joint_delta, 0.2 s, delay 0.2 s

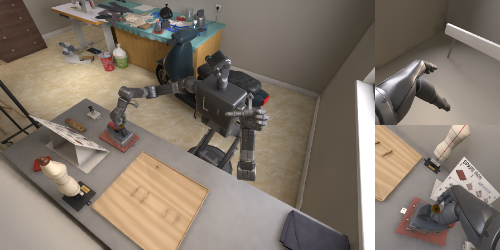R joints 56 53 -22 97 56 -89 13, 548 -379 183, 1 -2 -100, 99 11 1, 9, tips 16 30 124, 16 63 125, 6 45 62, -10 43 56, -22 41 51. L joints 70 31 0 131 -3 -64 91, 412 309 663, 84 -32 44, 0 -81 -59, 96, tips 15 12 123, 21 -106 124, 4 -106 125, -13 -107 122, -28 -104 102. Torso joints 246. Base. Camera 871 462 1088, -51 -44 -74, -67 74 3

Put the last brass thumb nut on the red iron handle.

R483503501503496513500491t502516495i502484495m500500500r500500500l501499501 B500500500
